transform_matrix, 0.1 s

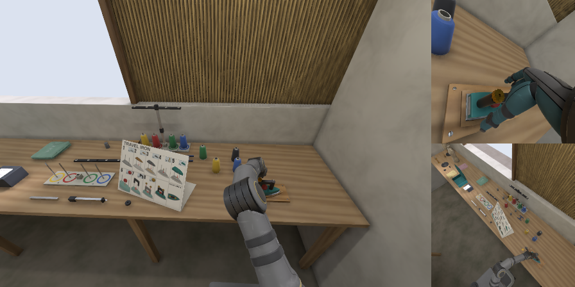R 627 -50 900, 0 0 -100, 74 -67 0, 61, tips 13 -11 103, 13 89 104, 5 37 63. Base. Camera 27 163 1575, 80 3 -59, 4 -100 0
matrix: 0.670 0.742 0.001 0.627 0.742 -0.670 -0.003 -0.050 -0.002 0.003 -1.000 0.900; gripper: 0.061; thumb: 0.013 -0.011 0.103; index: 0.013 0.089 0.104; middle: 0.005 0.037 0.063
base: 0.000 0.000 0.000

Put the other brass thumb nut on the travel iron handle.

matrix: 0.670 0.742 0.001 0.627 0.742 -0.670 -0.003 -0.049 -0.002 0.002 -1.000 0.911; gripper: 0.056; thumb: 0.013 -0.003 0.104; index: 0.013 0.086 0.105
